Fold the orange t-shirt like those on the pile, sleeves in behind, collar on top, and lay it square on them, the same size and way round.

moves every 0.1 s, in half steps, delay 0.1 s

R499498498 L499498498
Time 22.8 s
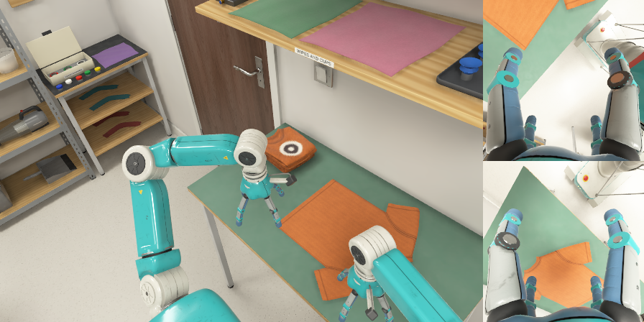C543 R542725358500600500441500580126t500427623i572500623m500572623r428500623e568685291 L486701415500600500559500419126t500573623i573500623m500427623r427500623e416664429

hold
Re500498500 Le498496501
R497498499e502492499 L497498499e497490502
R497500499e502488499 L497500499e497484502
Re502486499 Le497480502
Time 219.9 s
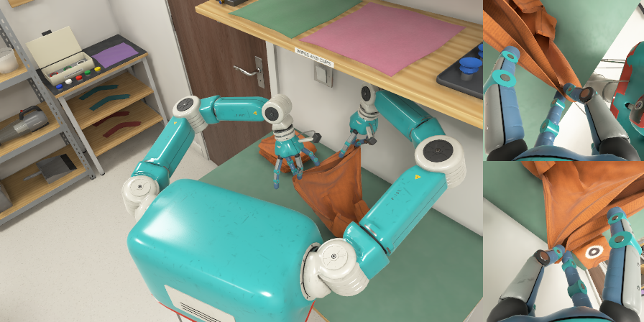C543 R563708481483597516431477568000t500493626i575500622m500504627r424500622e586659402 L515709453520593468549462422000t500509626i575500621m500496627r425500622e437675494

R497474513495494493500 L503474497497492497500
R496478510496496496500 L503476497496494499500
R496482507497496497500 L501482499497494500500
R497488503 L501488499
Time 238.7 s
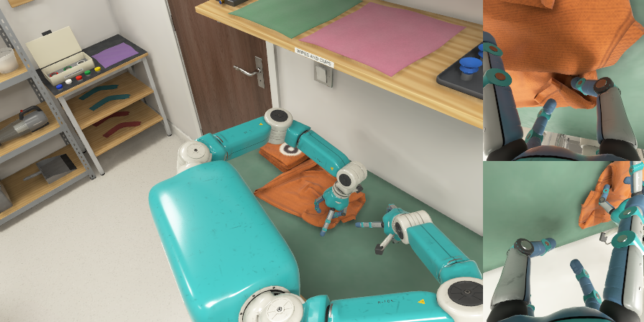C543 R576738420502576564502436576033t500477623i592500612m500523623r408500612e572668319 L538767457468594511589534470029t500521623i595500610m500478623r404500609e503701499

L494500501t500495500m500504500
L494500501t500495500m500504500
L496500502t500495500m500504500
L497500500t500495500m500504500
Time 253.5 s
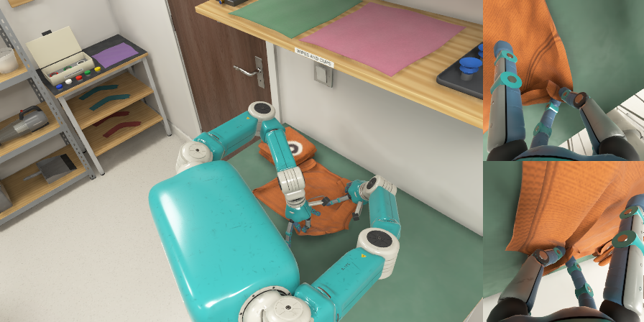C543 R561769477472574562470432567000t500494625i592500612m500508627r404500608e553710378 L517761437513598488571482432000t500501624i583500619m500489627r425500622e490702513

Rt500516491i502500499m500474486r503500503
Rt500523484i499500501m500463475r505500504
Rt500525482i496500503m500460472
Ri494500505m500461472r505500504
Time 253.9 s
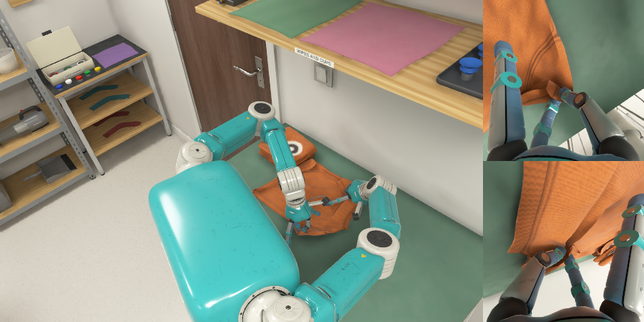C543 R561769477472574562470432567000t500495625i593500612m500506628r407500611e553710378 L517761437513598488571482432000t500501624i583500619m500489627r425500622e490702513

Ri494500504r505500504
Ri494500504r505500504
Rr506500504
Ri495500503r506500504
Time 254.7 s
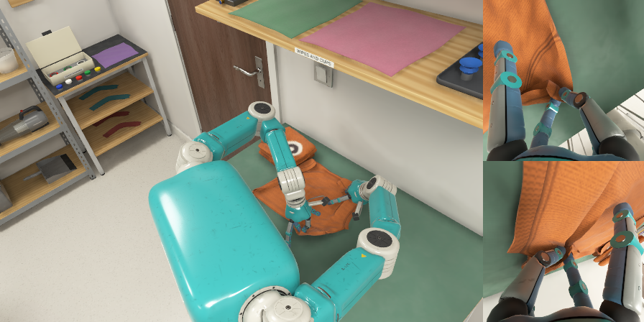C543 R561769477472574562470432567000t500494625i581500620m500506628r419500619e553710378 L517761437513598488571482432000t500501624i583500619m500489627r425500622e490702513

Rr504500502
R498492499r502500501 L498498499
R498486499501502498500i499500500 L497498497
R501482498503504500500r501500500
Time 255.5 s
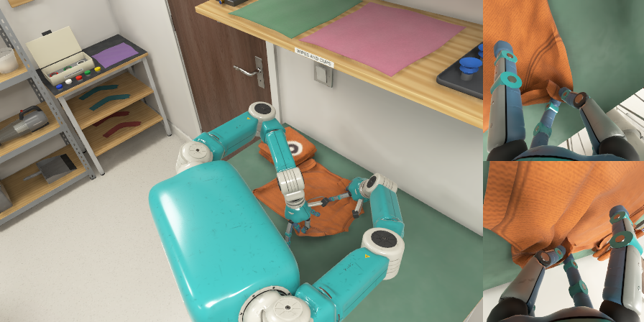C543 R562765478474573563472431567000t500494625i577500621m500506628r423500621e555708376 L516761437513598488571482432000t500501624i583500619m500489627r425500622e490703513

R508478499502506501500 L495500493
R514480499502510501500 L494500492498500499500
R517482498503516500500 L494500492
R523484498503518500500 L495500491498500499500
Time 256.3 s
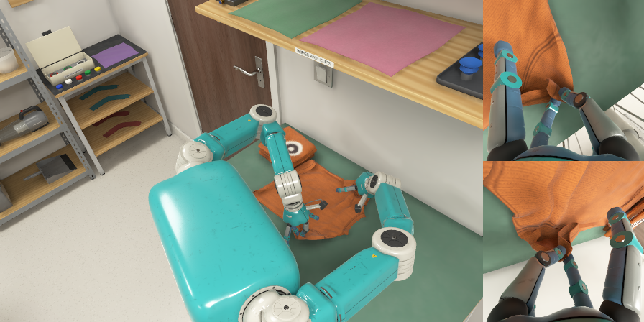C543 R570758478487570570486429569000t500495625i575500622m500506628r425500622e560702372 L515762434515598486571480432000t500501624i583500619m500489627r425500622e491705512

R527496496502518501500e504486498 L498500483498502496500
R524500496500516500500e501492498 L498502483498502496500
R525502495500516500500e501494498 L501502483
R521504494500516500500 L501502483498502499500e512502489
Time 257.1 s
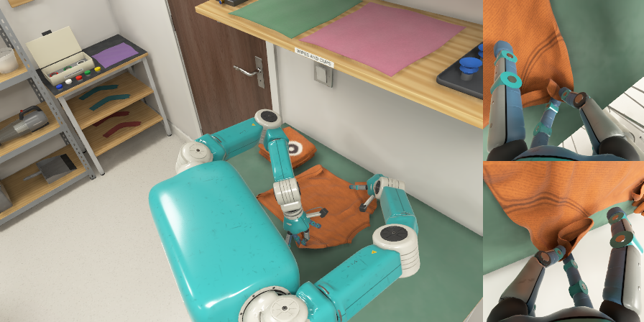C543 R582760476505569572504428569000t500495625i575500622m500506628r425500622e561698372 L515764427517597482568475431000t500501624i583500619m500489627r425500622e495708507

R508506496500508500500 L500500490
L499500494500502497500
hold
R498496499 L498496499500500500500
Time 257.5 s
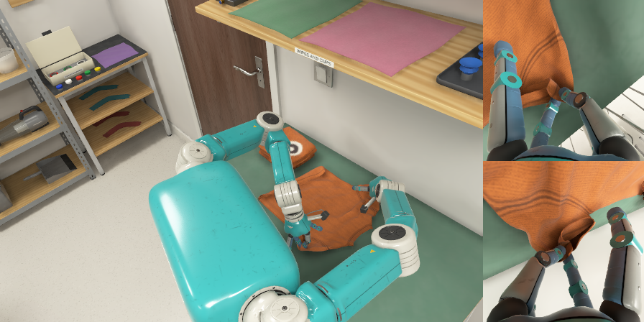C543 R584762475508569572507428569000t500495625i575500622m500506628r425500622e561698372 L516765425518597482567474431000t500501624i583500619m500489627r425500622e495709507

L498496499
hold
hold
hold
L498498499
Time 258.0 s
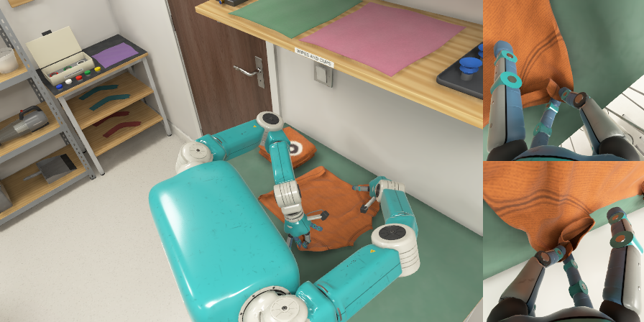C543 R584762475507569572507428569000t500495625i575500622m500506628r425500622e561698372 L516764425518597482567474431000t500501624i583500619m500489627r425500622e495709506

R502498494 L501498496
R505498491498500499500 L503498490498500499500
R509500486497502500500 L507498485
R510498485 L508498484497500497500
R512500482497502500500 L512498482
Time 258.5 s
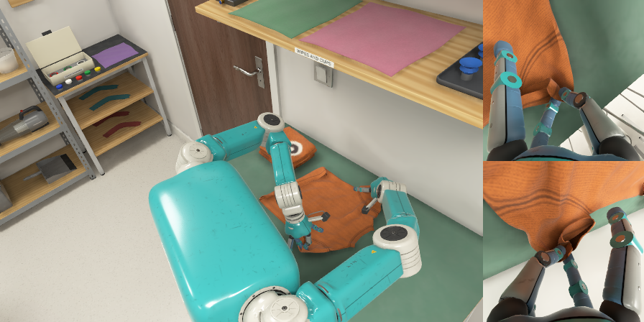C543 R585762474508570571507428570000t500495625i575500622m500506628r425500622e562698371 L517765423518596481567474431000t500501624i583500619m500489627r425500622e496709505

R512500482 L512498479497500497500
R515500479497502500500 L513498477498500496500
R515498476497502500500 L515500476497500495500
R515500476496502502500 L515500476
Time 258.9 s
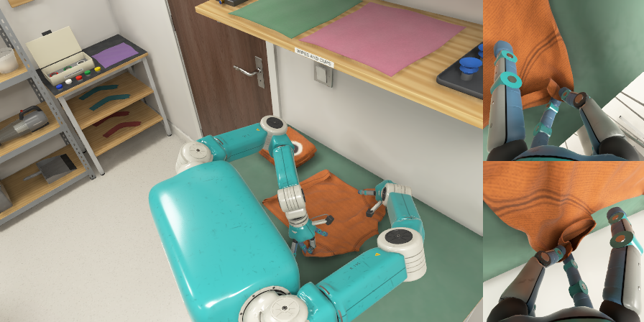C543 R589763469509571569508430571000t500495625i575500622m500506628r425500622e564697367 L520765419521596479567470431000t500501624i583500619m500489627r425500622e499711501

R517500475494502501500 L515500476495500496500
R517500475 L517500475495500496500
R517498475497502500500 L515500476495500496500
R516500474496504502500e507490488 L515500476495500496500
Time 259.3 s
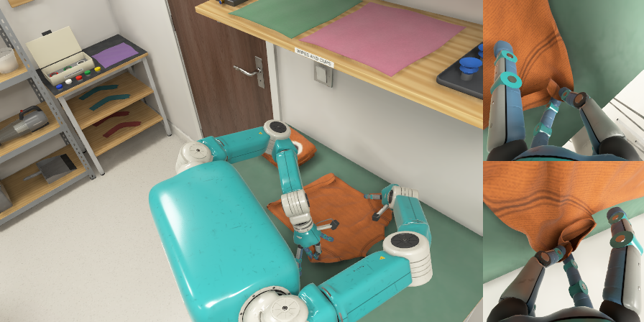C543 R593763464509573567509432573000t500495625i575500622m500506628r425500622e566697364 L524765413523594476566467432000t500501624i583500619m500489627r425500622e501713497

R513498477 L515500476497500495500
R515498479496502499500 L513500477495500493500
R515500479496502499500 L512500479
R512498482497502500500 L512502482495500496500
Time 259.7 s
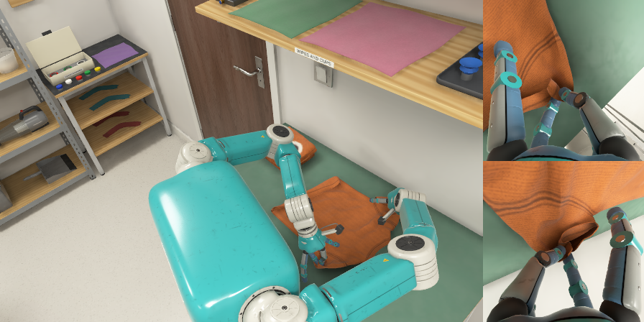C543 R596764459510575565511434575000t500495625i575500622m500506628r425500622e567695361 L527766408526593473565462434000t500501624i583500619m500489627r425500622e503715494

R511498483497502500500 L511502483e506500489
R509498486497502500500 L509500486497500497500
R506498489 L506498489
hold
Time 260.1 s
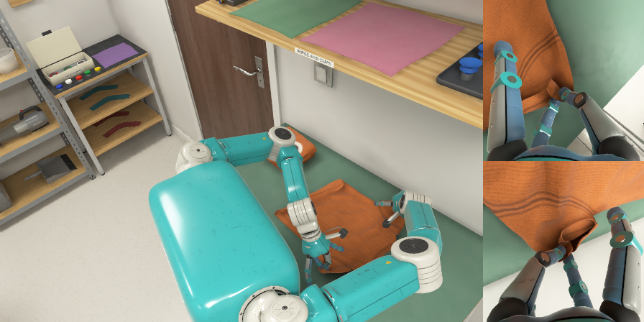C543 R599764456511577563512436576000t500495625i575500622m500506628r425500622e568695360 L530767405528592471564460434000t500501624i583500619m500489627r425500622e504715492

L500498497
L498498499
hold
Lt500478484m500536472
Lt500488490i504500497m500526481r494500498
Lt500508498i507500495m500505492r487500493
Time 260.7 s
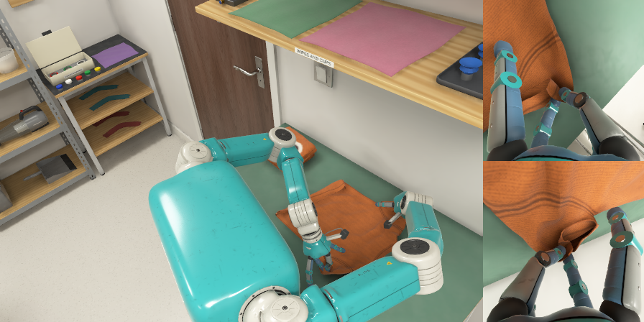C543 R599764455511577563513436576000t500495625i575500622m500506628r425500622e568695359 L530767405528592471564460434000t500501624i583500619m500489627r425500622e504715492

Lt500520500i512500491m500489496r484500490
Lt500523500m500486497r487500491
Lt500521500m500483500r489500492
Lt500509500i505500495m500491501
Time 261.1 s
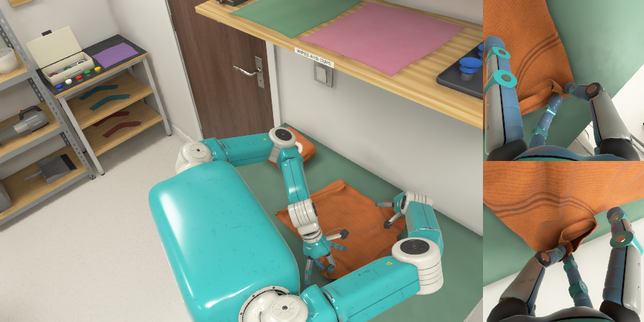C543 R599764455511577563513436576000t500495625i575500622m500506628r425500622e568695360 L530767405528591471564460434025t500519623i593500612m500482622r409500613e504715492

Lt500502500m500497501
hold
Li502500498
Lt500499500i502500498
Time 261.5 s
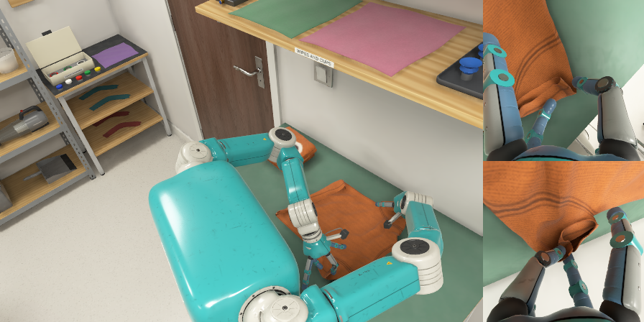C543 R599764455511577563513436576000t500495625i575500622m500506628r425500622e568695360 L530767405528591471564460434034t500524623i592500612m500476623r404500609e504715492

Li502500498
hold
Li502500498
L498496499i504500496
L498494499
L497492500
L495482503
L495472506
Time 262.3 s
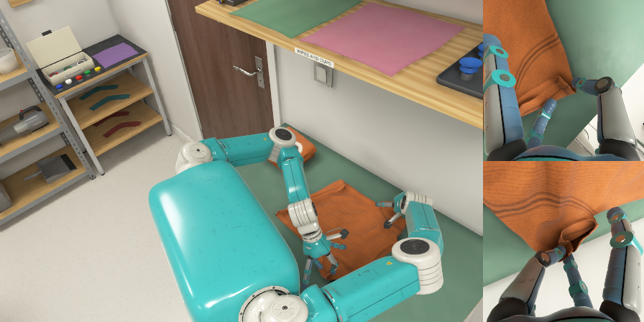C543 R599764455511577563513436576000t500495625i575500622m500506628r425500622e568695360 L530766405528591471564460434034t500524623i592500612m500476623r404500609e504715492

L494466508
L492466506
L492468506
L495474506
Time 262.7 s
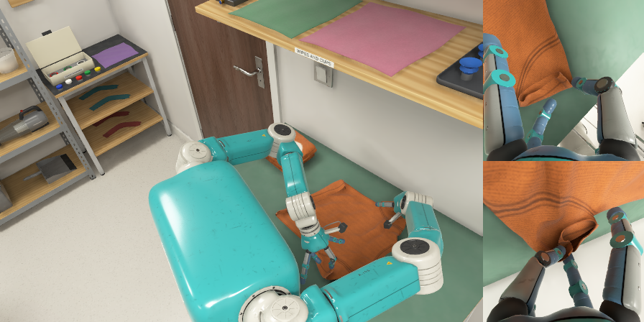C543 R599764455511577563513436576000t500495625i575500622m500506628r425500622e568695360 L529759407528591471564460435034t500524623i592500612m500476623r404500609e504711494

L496484502
L497494500
hold
hold
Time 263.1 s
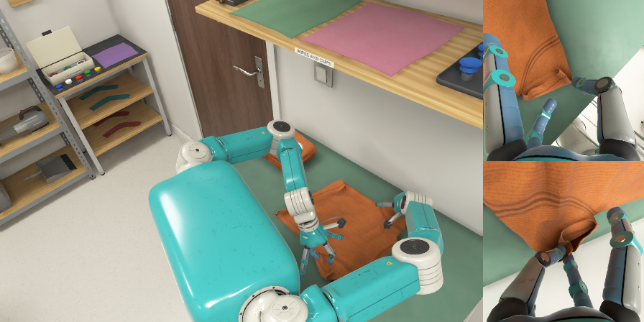C543 R599764455511577563513436576000t500495625i575500622m500506628r425500622e568695360 L528757407528591471564460434034t500524623i592500612m500476623r404500609e504710495

L500490510502502501500t500509500m500491500
L501480521505502504500t500517500m500483500
L500472531509502508500t500517500m500483500
L500468538511502509500
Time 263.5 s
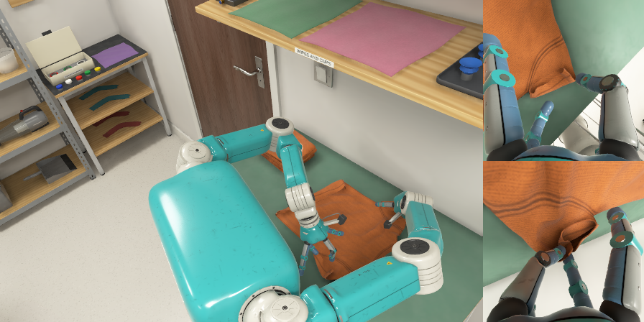C543 R599764455511577563513436576000t500495625i575500622m500506628r425500622e568695360 L528754411525593474564464432060t500537623i592500612m500464623r404500609e504706497

L502466545512502510500
L505466551514504511500
L509468556516504513500
L510472560516504513500
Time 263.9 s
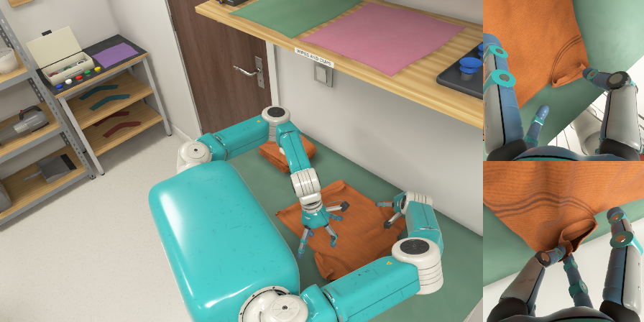C543 R599764455511577563513436576000t500495625i575500622m500506628r425500622e568695360 L529747423516597482565476428070t500542623i592500612m500459623r404500609e502697502

L509480562516504513500
L512488564517504514500
L517494565517502514500
L518498566517502514500
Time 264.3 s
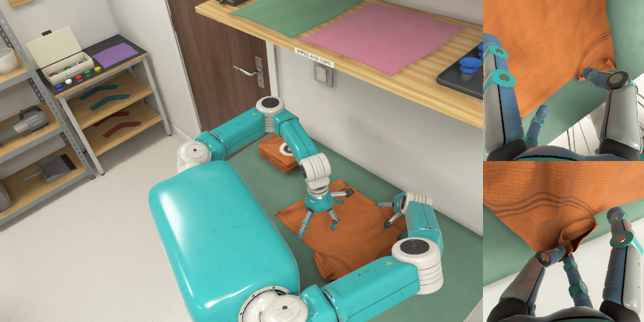C543 R599764455511577563513436576000t500495625i575500622m500506628r425500622e568695360 L531744435507599492565490424070t500542623i592500612m500458623r404500609e500693505

L519498565517504514500
L519498565517504514500
L520498560517502511500
L522498559515502510500
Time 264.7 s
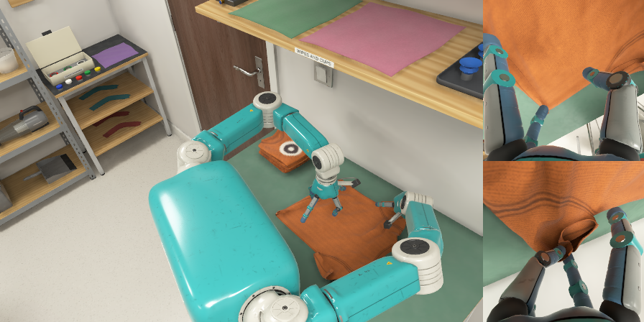C543 R599764455511577563513436576000t500495625i575500622m500506628r425500622e568695360 L536745451495600506563507423070t500542623i592500612m500458623r404500609e498689508

L521498553512502510500
L519498546511502509500
L515498538511502506500
L513498529509502505500
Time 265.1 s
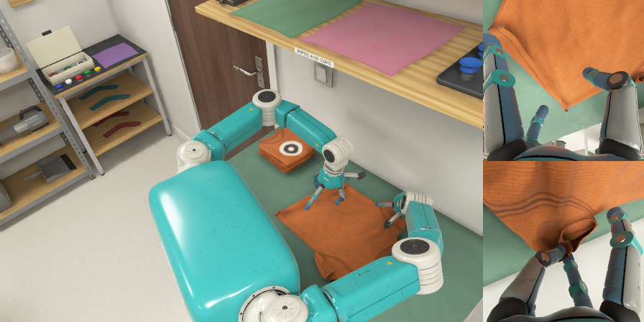C543 R599764455511577563513436576000t500495625i575500622m500506628r425500622e568695360 L540745462489598514561518423070t500542623i592500612m500458623r404500609e497687508

L506496515
hold
hold
L498498499
L502498501t500496500m500504500
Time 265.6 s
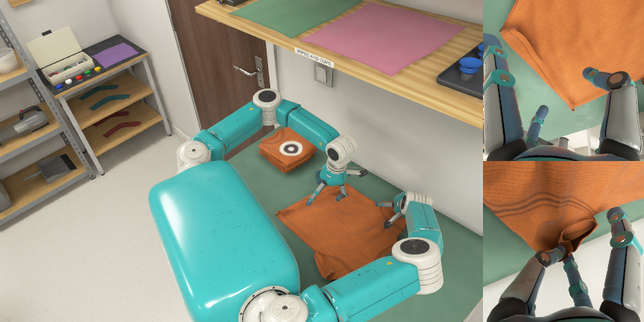C543 R599764455511577563513436576000t500495625i575500622m500506628r425500622e568695360 L541744464488598516560520423070t500542623i592500612m500458623r404500609e498687508

L508502506503502503500t500490500m500505500
L514506514505502504500t500495500m500505500
L522510520506502502500t500495500m500505500
L525512523507502503500t500497500m500505500
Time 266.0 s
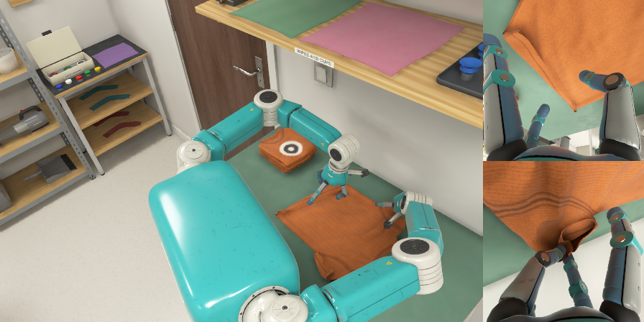C543 R599764455511577563513436576000t500495625i575500622m500506628r425500622e568695360 L543746466486597518559523423059t500535623i592500612m500463623r404500609e499688506

L527514524508502506500t500499500m500502500
L530514527509502505500t500491498i503500497m500513497r501500501
L529516528509502505500t500499500i504500496m500503500r500500499
L527516530511502506500t500491497i503500497m500513496r502500502
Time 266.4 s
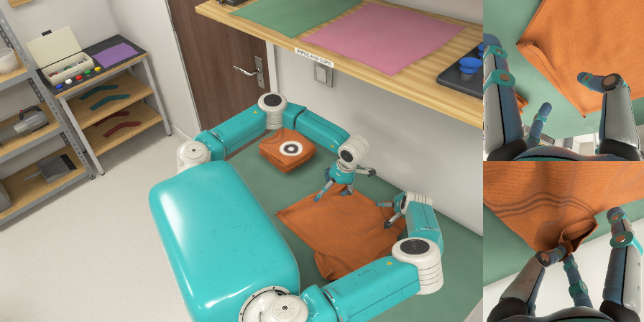C543 R599764455511577563513436576000t500495625i575500622m500506628r425500622e568695360 L550749472482595524557530424047t500530622i592500612m500470622r404500609e502689502

L527518530511504506500t500503501m500497501r499500499
L527520530511504506500
L523522529512504507500
L520522526514504509500r499500499
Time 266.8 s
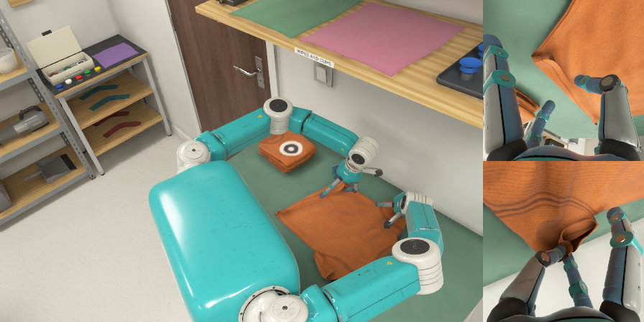C543 R599764455511577563513436576000t500495625i575500622m500506628r425500622e568695360 L555754479478592531554539425047t500531623i592500613m500471623r405500609e506691497

L514522521512504507500
L509522520509502505500
R498496499 L504528521
L500530518
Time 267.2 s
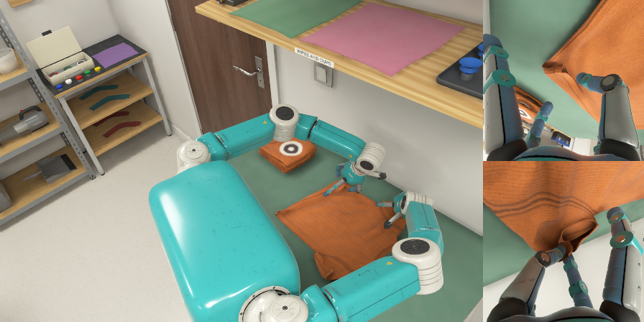C543 R599764455511577563513436576000t500495625i575500622m500506628r425500622e568695359 L558760484473588539550547427050t500532623i592500613m500469623r405500610e508695492

L498528519500502500500
L495524519
L490514518
L488504521
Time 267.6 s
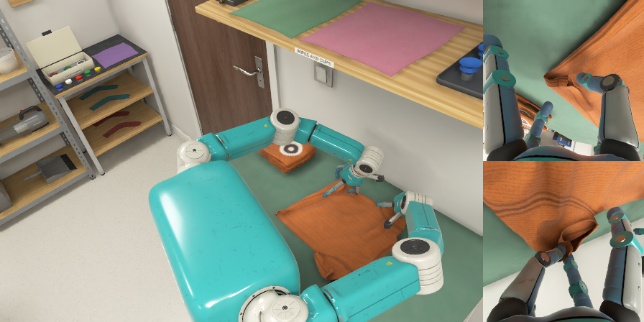C543 R599764455511577563513436576000t500495625i575500622m500506628r425500622e568695359 L558766488473588539549547427050t500532623i592500613m500469623r405500610e507698494

L484498523
L481498523
L479496526
L479496526
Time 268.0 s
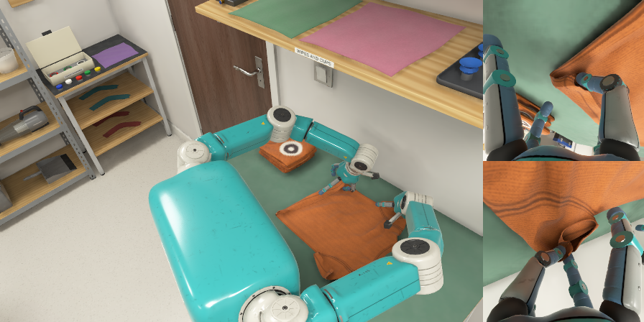C543 R599764455511577563513436576000t500495625i575500622m500506628r425500622e568695359 L555766492474588539549547427050t500532623i592500613m500469623r405500610e505697497

L479496526
L479494526
L477494528
L476494527
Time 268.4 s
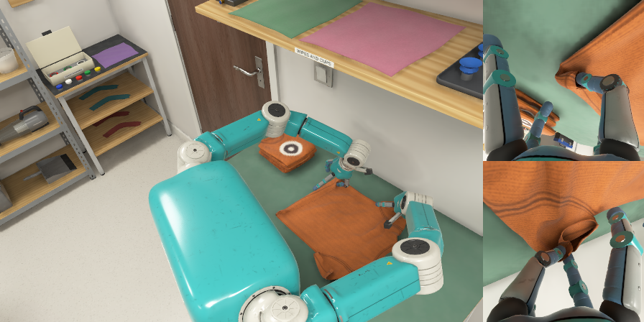C543 R599764455511577563513436576000t500495625i575500622m500506628r425500622e568695359 L550766499474588539549547427050t500532623i592500613m500469623r405500610e500696505

L477496525
L478498524
L478500524
L480502522
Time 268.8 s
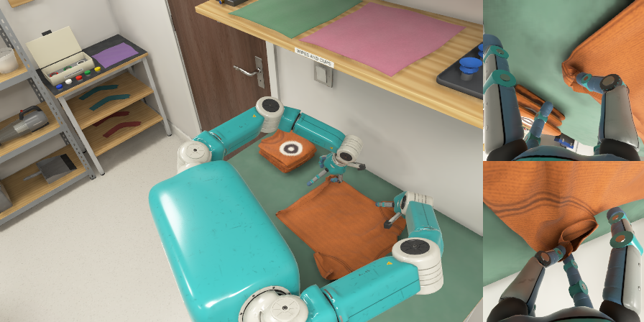C543 R599764455511577563513436576000t500495625i575500622m500506628r425500622e568695359 L546766505474588539549547427050t500532623i592500613m500469623r405500610e495695510

L480502522
L480502522
L478500524
L477498525
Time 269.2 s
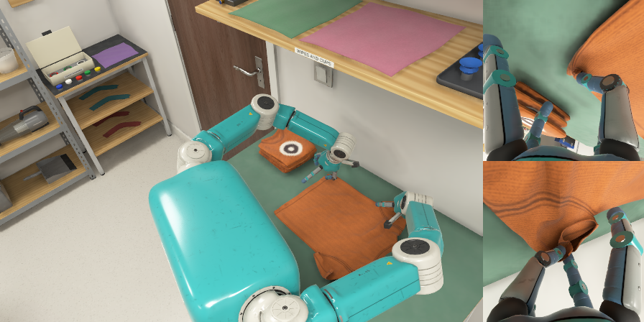C543 R599764455511577563513436576000t500495625i575500622m500506628r425500622e568695359 L542767510474588539549547427050t500532623i592500613m500469623r405500610e491694513

L481498520
L484496513
L488494506
L491490498
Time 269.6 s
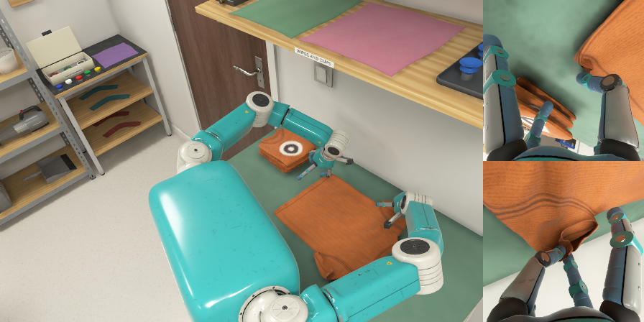C543 R599764455511577563513436576000t500495625i575500622m500506628r425500622e568695359 L538767514474588539549547427050t500532623i592500613m500469623r405500610e488693516

L491484492
L489476491
L488472490
L488470490
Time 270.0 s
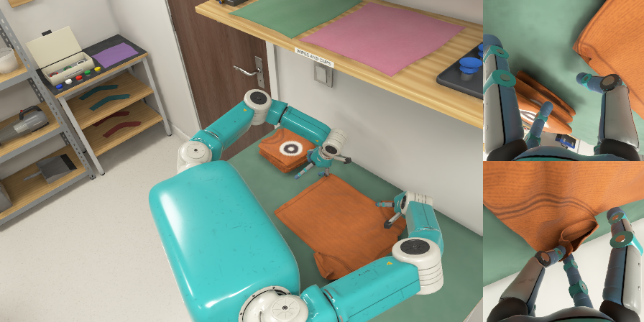C543 R599764455511577563513436576000t500495625i575500622m500506628r425500622e568695359 L536763512474588539549547427050t500532623i592500613m500469623r405500610e487691517

L486470489
L486472489
L488474490
L489476491
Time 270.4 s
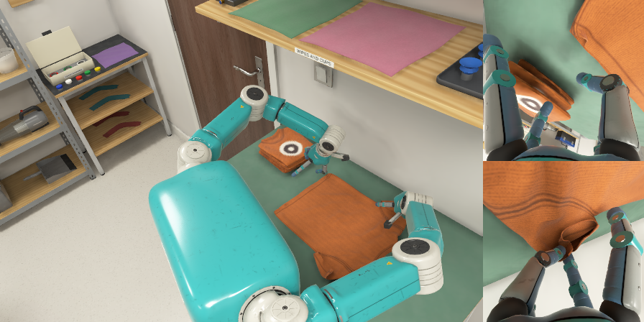C543 R599764455511577563513436576000t500495625i575500622m500506628r425500622e568695359 L534758510474588539549547427050t500532623i592500613m500469623r405500610e485688519

L494484495
hold
L498498499
hold
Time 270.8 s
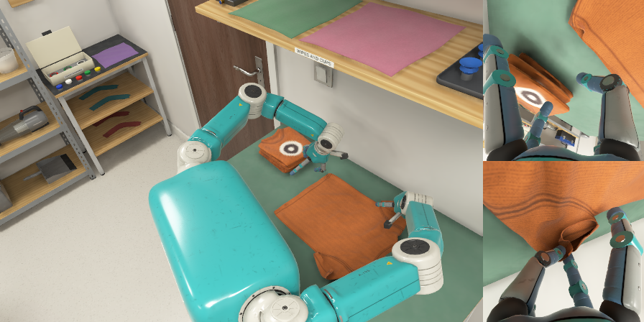C543 R599764455511577563513436576000t500495625i575500622m500506628r425500622e568695359 L533756509474588539549547427050t500532623i592500613m500469623r405500610e484687519

L498498499500498500500t500496500i505500496m500504500
L501496498498494499500t500489500m500510500
L504496495497490497500t500492498i503500497m500512497r500500499
L507496495498488496500t500498500i503500497m500502500r499500499
L508496494498484496500t500498499m500503499
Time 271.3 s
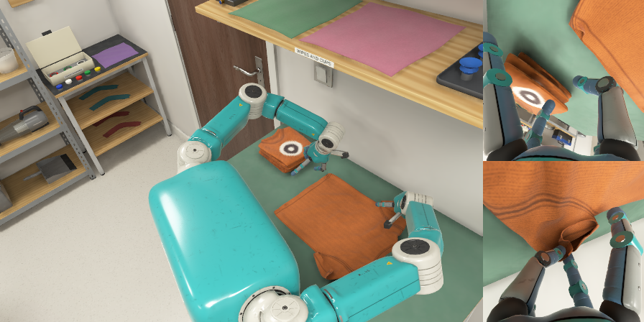C543 R599764455511577563513436576000t500495625i575500622m500506628r425500622e568695359 L534755509473589537554546429033t500523622i594500610m500478622r406500610e485687519

L509494492497482495500t500486494i501500499m500518492r499500499
L511494493497480495500t500498501i503500497m500501501r497500497
L511494493496478492500t500496499i502500498m500507498r498500498
L511496493496478492500t500488495i500500499m500517491r500500499
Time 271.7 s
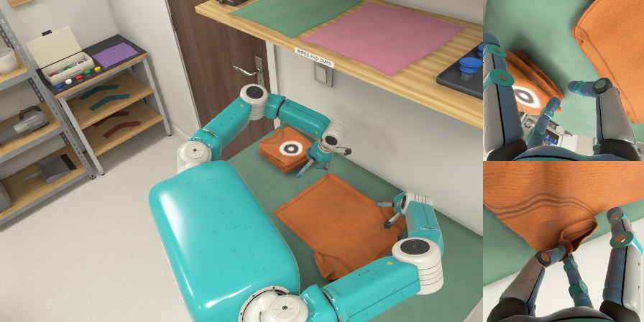C543 R599764455511577563513436576000t500495625i575500622m500506628r425500622e568695359 L536755507472591531565542436019t500517621i593500611m500485620r407500611e486688518

L511496493496476492500t500499500i503500497m500502500r497500497
L513494493495474493500t500505503i502500498m500492504r498500498
L515494491494472492500i502500498r498500498
L513496493495472491500
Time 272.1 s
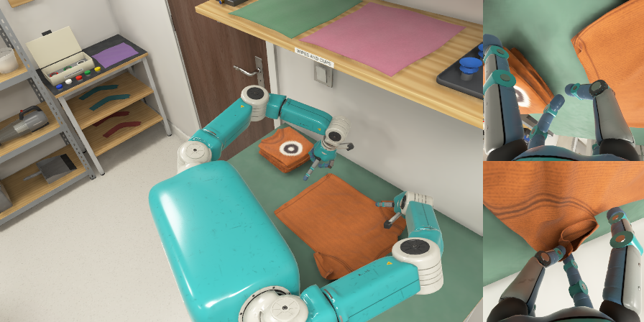C543 R599764455511577563513436576000t500495625i575500622m500506628r425500622e568695359 L538755506472593524576537446012t500515620i591500613m500490619r408500612e487689517

L512496492495470491500
L511496493495468491500i504500497
L512498494495468491500r496500497
L513498497495468491500
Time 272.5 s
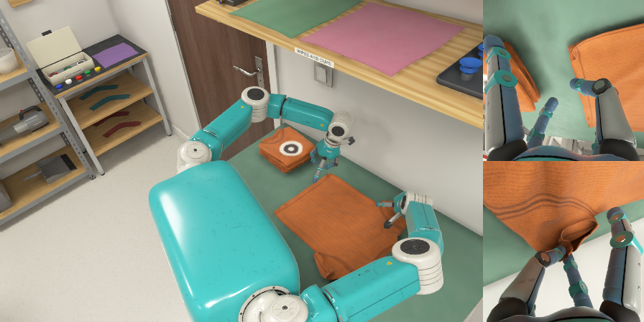C543 R599764455511577563513436576000t500495625i575500622m500506628r425500622e568695359 L542754504474596512590528466028t500521623i591500613m500480623r410500614e487690517

L511496496493468489500i503500497
L510496498496466489500i503500497r497500497
L508498499498468490500r497500497
L508500499499468492500i502500498r497500497
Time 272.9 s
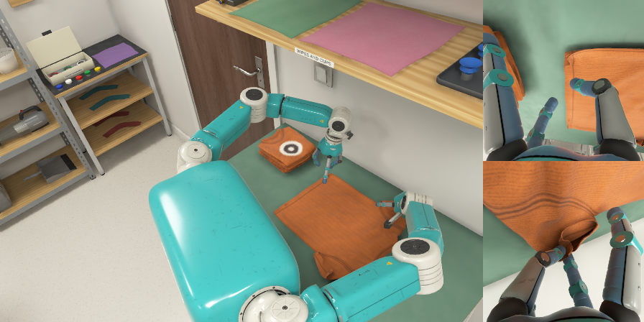C543 R599764455511577563513436576000t500495625i575500622m500506628r425500622e568695359 L545755503480598503597520489028t500521623i593500612m500479623r407500611e485691518

L510502500502468491500r498500498
L510504500503468493500
L510506500503468493500i502500498
L510510500502468491500i502500498r498500498
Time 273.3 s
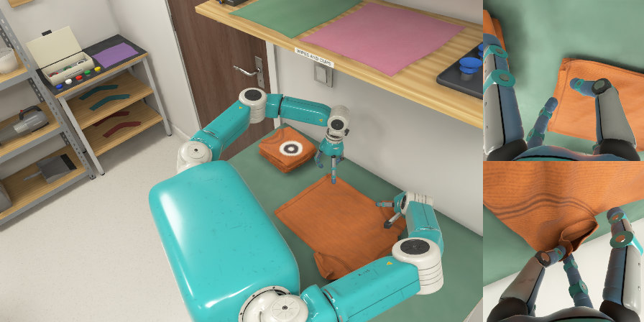C543 R599764455511577563513436576000t500495625i575500622m500506628r425500622e568695359 L547756503485599500598515513028t500521623i592500612m500479623r408500612e485692519

L509510502502470491500i502500498r496500496
L507510501502470491500
L506512499502470491500
L506512499502472491500
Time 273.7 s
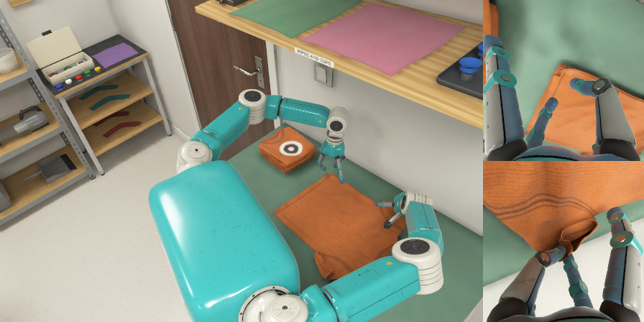C543 R599764455511577563513436576000t500495625i575500622m500506628r425500622e568695359 L550759504492600499593508535028t500521623i590500614m500479623r408500612e484694519

L504512501502472491500
L503512500503472493500
L501512498502474494500
L500510500501478496500
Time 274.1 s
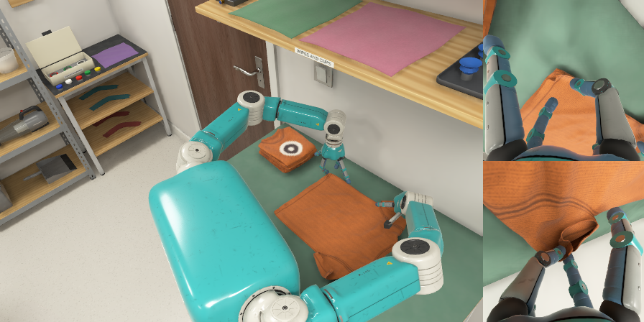C543 R599764455511577563513436576000t500495625i575500622m500506628r425500622e568695359 L551762504498600500584502554028t500521623i590500614m500479623r408500612e483695520

L500510500501488496500
L500510500
L500512500
L500512500500500500500
